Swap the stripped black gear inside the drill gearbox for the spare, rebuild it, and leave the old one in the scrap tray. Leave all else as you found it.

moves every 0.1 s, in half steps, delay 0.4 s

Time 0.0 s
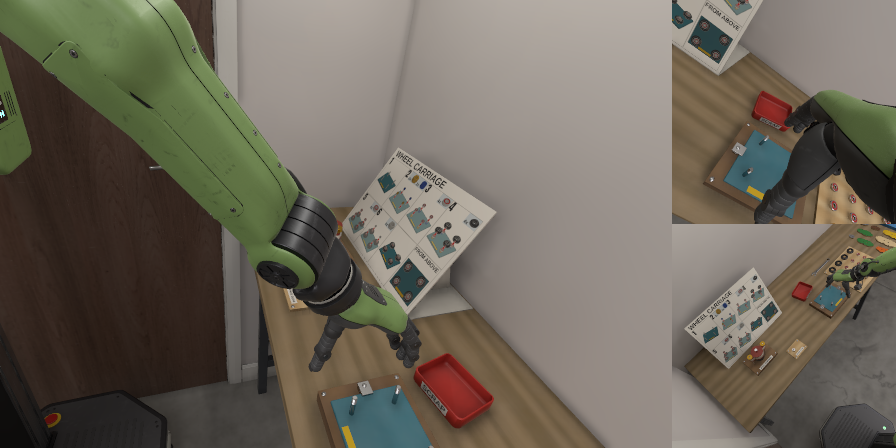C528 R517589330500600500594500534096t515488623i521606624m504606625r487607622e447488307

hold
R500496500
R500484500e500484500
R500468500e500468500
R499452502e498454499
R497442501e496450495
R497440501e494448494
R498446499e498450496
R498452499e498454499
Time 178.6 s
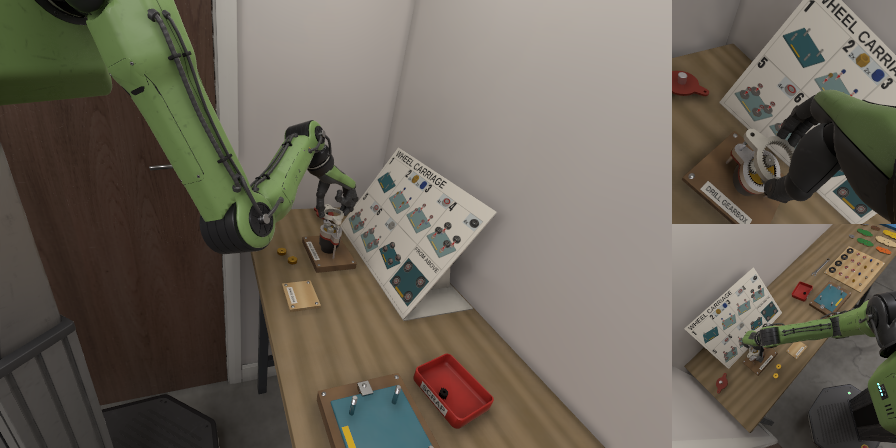C528 R508598451501600499586500551051t515513624i524579625m506578625r490543556e467567369

R502498501
hold
hold
hold
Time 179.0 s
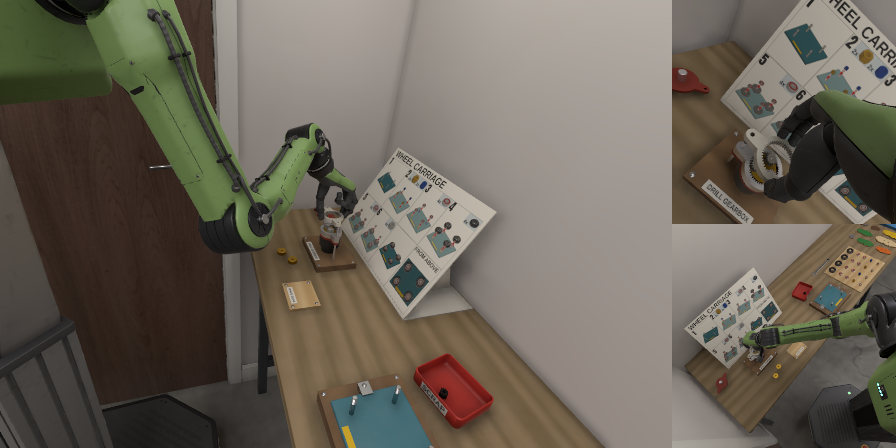C528 R508599451501600498586500551051t515513624i524579625m506578625r490543556e467567369

R500502500
R500510500e500510500
R500516500e500518500
R500512500e500516500
hold
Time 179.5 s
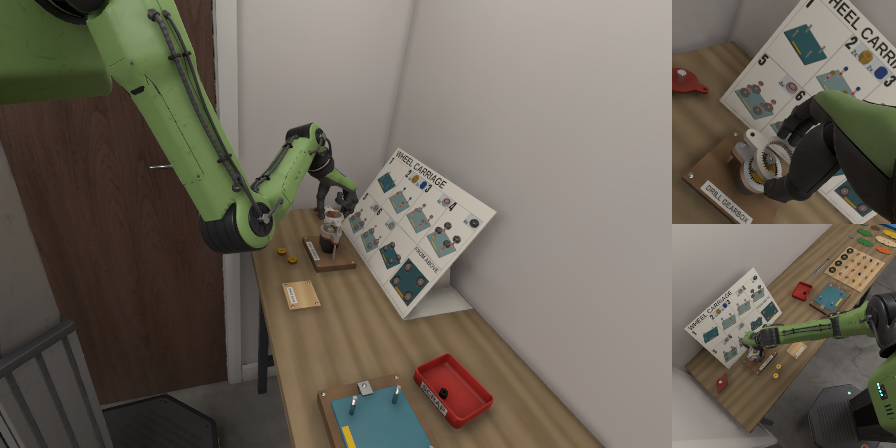C528 R508599451501600498586500551051t515513624i524579625m506578625r490543556e467567369

hold
hold
hold
R500502500
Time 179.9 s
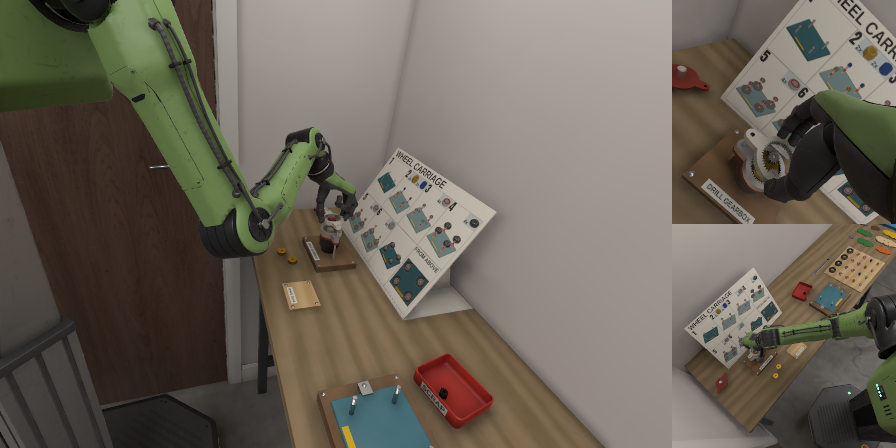C528 R508602451501600498586500551051t515513624i524579625m506578625r490543556e468569369

R500504500
R499504502
R497504501
R498504499
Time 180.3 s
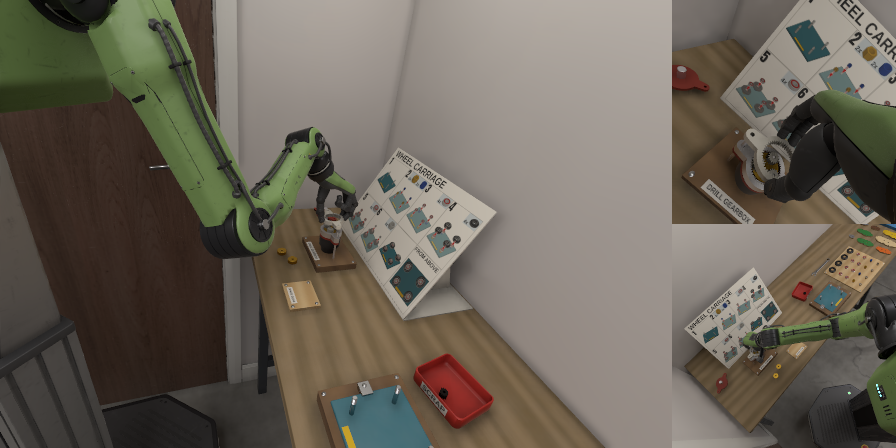C528 R508601451501600498586500551051t515513624i524579625m506578625r490543556e468569369

R499504497
hold
R501504498
R502504501
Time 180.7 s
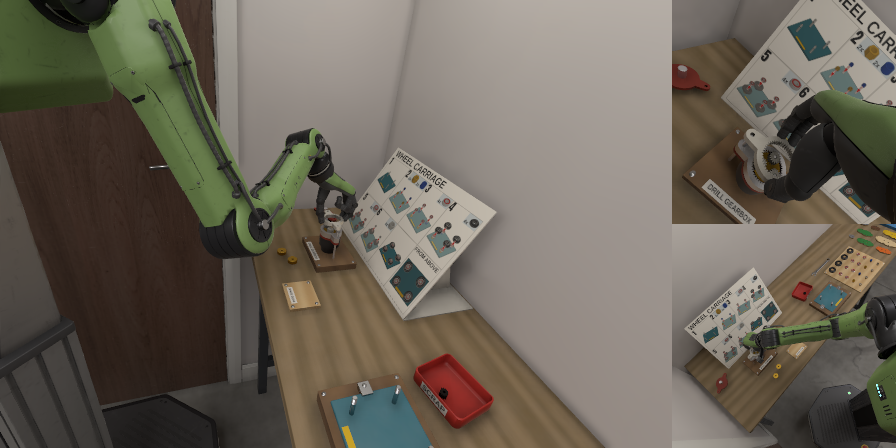C528 R508602452501600498586500551051t515513624i524579625m506578625r490543556e467569369

R501504503502500501500
R498504503
R497504501
R498504499
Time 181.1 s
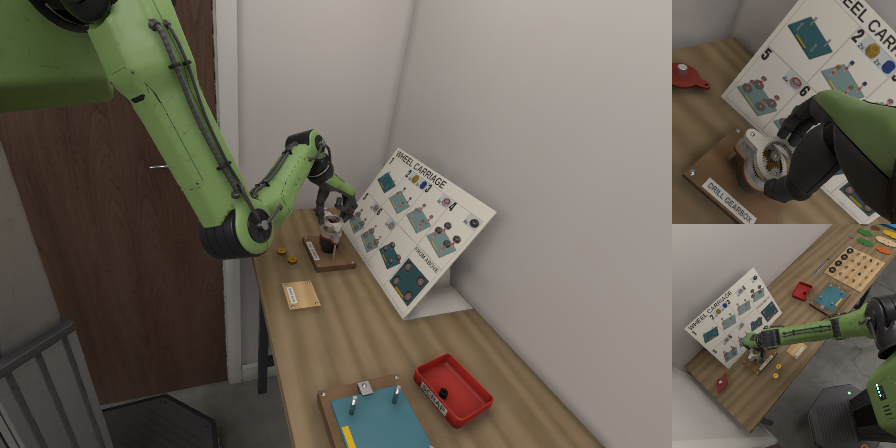C528 R508603451501600498586500551051t515513624i524579625m506578625r490543556e467569369

R499504497
R502504497
R501506498
R503506499
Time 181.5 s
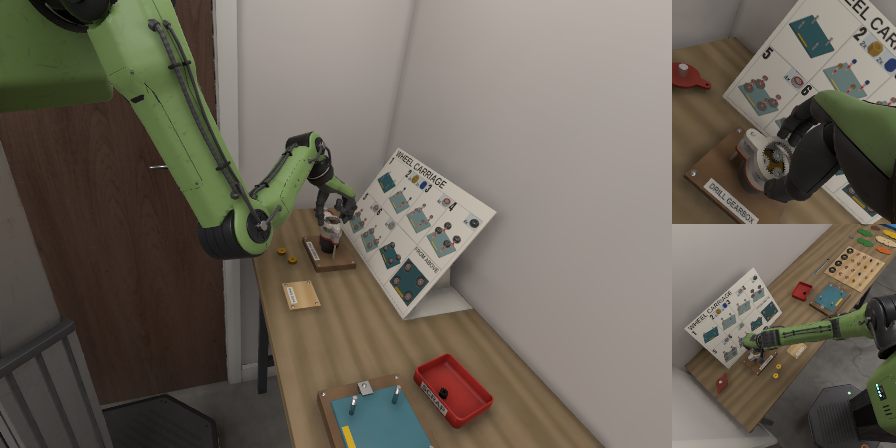C528 R508604452500600499586500551051t515513624i524579625m506578625r490543556e467570369

R502506501
R499506502502500501500
R497508501
R500508500
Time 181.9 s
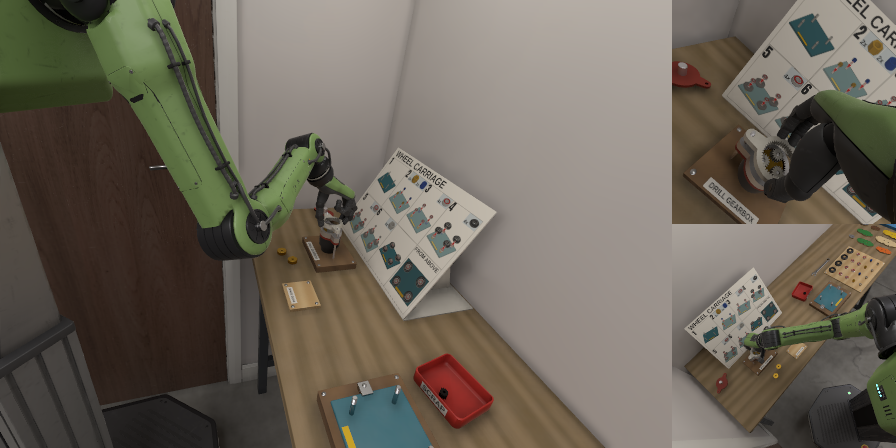C528 R508605451500600499586500551051t515513624i524579625m506578625r490543556e467570368

R500508500
R500508500502500501500t502520498i499490499m499491499
R500506500t501509500i499495500m500496500
Rt500499500i500501500m501500500
